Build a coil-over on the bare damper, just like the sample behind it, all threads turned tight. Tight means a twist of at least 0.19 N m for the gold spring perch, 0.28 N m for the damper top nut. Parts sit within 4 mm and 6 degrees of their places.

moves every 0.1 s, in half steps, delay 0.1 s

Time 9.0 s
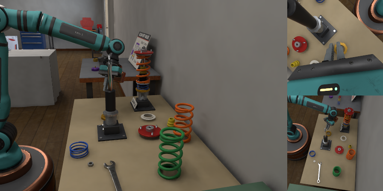C519 R457595525485588455407502536005

R498502504500500500540
R499524512500498500540
R500550524498498500540
R501578532498496500540
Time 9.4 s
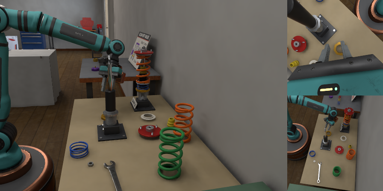C519 R457597526485588455407502536044

R501590536498496500540
R499590530498496500527
R498578520
R497558512
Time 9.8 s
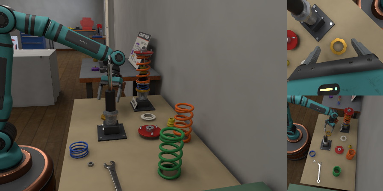C519 R457612531486587453406502534100

R497540506
R498522502
hold
hold
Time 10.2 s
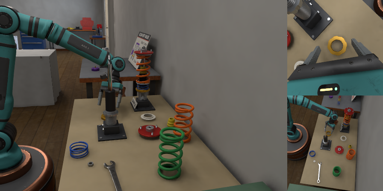C519 R457619532486587453406502533100

hold
R498500500
R500522500
R500546500
R500562500
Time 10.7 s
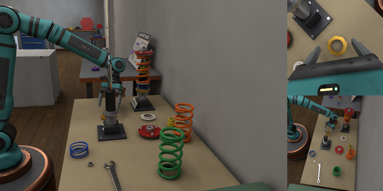C519 R457621532486587453406502533100

R500562500
R498554498
R498542498
R498524500
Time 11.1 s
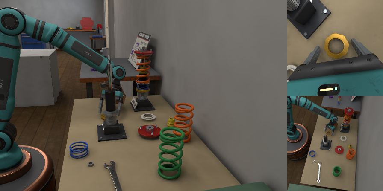C519 R457631532486587453406502533100

hold
R498502500
R498500500500500498482
hold
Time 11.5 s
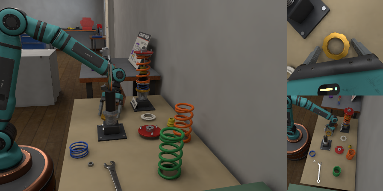C519 R457634532486587453406502533099

hold
R498498500500500500494
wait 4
R498470500
R498442498500498500500
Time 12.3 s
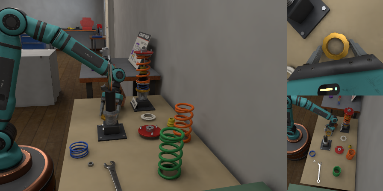C519 R457634532486587453406503533085

R499410492500496500500
R497390486502492500500
R498374478502488500500
R497362472502484500500
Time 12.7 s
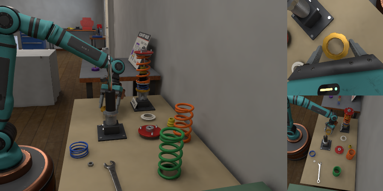C519 R457620531487588454405502530085

R497356468500482498500
R497354466500480498500
R497356466500480500500
R497356466500480500500
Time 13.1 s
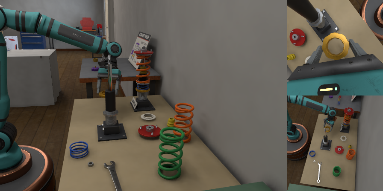C519 R457596525493588454402503520085

R497356466500480500500
R497356464500480500500
R497354464498480500500
R497354464498482500500
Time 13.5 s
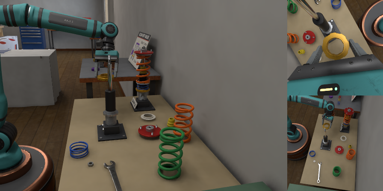C519 R457572519498589454400502508085

R497354466498480500500
R498358462498480500500
R507368446498478500500
R519384427498476498500
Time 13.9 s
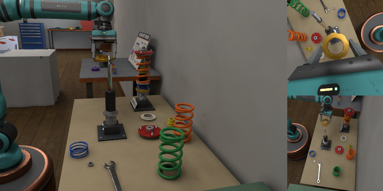C519 R457548513504588454400502496085

R533416411496476498500
R539448405496476498500
R538476413496480500500
R531494429496484500500
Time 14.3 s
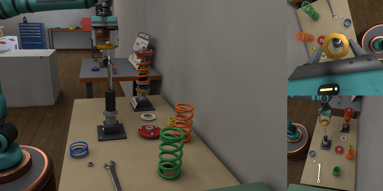C519 R463534499511588454402503482085

R519508454
R510518475498494500500
R503516492
hold
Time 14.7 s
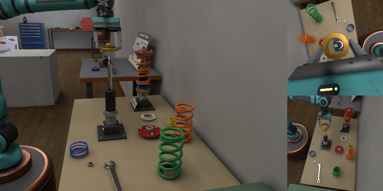C519 R467537491514587453403502476085

hold
hold
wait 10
R496522502494500497500
R496550502490500495500
